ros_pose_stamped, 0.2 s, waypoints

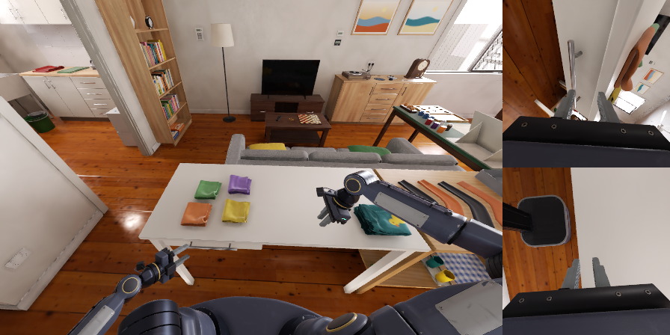R 427 -255 1001, -1 24 -97, 100 1 0, 22. L 344 307 833, 74 -48 -47, 54 0 84, 40. Base. Camera 55 5 1595, 75 4 -66, 5 -100 0
right_pose: {position: {x: 0.4273, y: -0.2554, z: 1.0013}, orientation: {x: -0.698, y: -0.705, z: -0.085, w: 0.089}}
right_gripper: {position: 0.0216}
left_pose: {position: {x: 0.3442, y: 0.3074, z: 0.8326}, orientation: {x: 0.686, y: 0.516, z: 0.174, w: 0.482}}
left_gripper: {position: 0.0397}
base: {forward: 0.0000, left: 0.0000, turn_left: 0.000}

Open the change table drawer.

right_pose: {position: {x: 0.4279, y: -0.2555, z: 1.0012}, orientation: {x: -0.698, y: -0.705, z: -0.088, w: 0.091}}
left_pose: {position: {x: 0.3467, y: 0.3066, z: 0.8107}, orientation: {x: 0.677, y: 0.491, z: 0.204, w: 0.509}}
left_gripper: {position: 0.0412}
base: {forward: -0.0008, left: -0.0008, turn_left: 0.000}
